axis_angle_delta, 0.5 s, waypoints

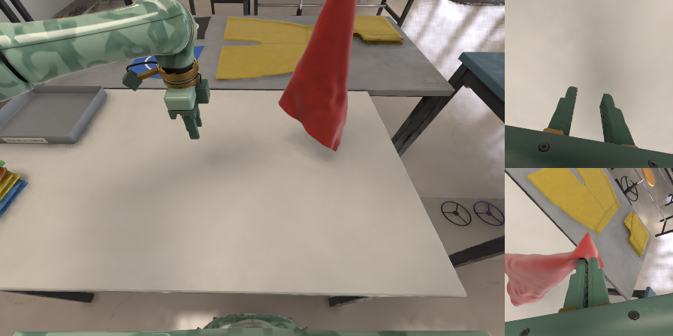R 609 -168 466, 77 -2 -64, 56 -46 69, 2. L 529 130 164, 0 0 -100, 100 1 0, 30. Base. Head 0 54. Camera 159 0 515, 59 0 -81, 0 -100 0

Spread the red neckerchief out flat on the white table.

right position: 0.2 3.5 6.7; rotation: -0.61 -0.60 0.52 15.2; gripper: 0.1
left position: 0.0 0.0 0.0
base: 0.0 0.0 0.0
